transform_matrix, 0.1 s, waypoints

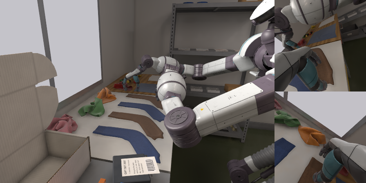R 876 -374 862, 1 1 -100, 100 0 1, 71, tips 22 11 153, 30 101 154, 6 103 154. L 613 -225 848, 0 0 -100, -51 86 0, 70, tips 21 -13 153, 29 -105 155, 6 -103 154. Base. Camera 539 893 1273, 21 -93 -31, -97 -23 1
right matrix: -0.003 1.000 0.008 0.876 1.000 0.003 0.008 -0.374 0.008 0.008 -1.000 0.862; gripper: 0.071; thumb: 0.022 0.011 0.153; index: 0.030 0.101 0.154; middle: 0.006 0.103 0.154
left matrix: -0.860 -0.511 -0.004 0.613 -0.511 0.860 0.001 -0.225 0.003 0.003 -1.000 0.848; gripper: 0.070; thumb: 0.021 -0.013 0.153; index: 0.029 -0.105 0.155; middle: 0.006 -0.103 0.154
base: 0.000 0.000 0.000

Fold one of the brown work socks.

right matrix: 0.006 1.000 0.014 0.872 1.000 -0.006 0.021 -0.375 0.021 0.014 -1.000 0.849; gripper: 0.058; thumb: 0.022 0.018 0.153; index: 0.030 0.094 0.154; middle: 0.006 0.097 0.154
left matrix: -0.860 -0.511 0.006 0.614 -0.511 0.860 -0.002 -0.228 -0.004 -0.005 -1.000 0.841; gripper: 0.059; thumb: 0.021 -0.019 0.153; index: 0.029 -0.098 0.155; middle: 0.006 -0.096 0.154
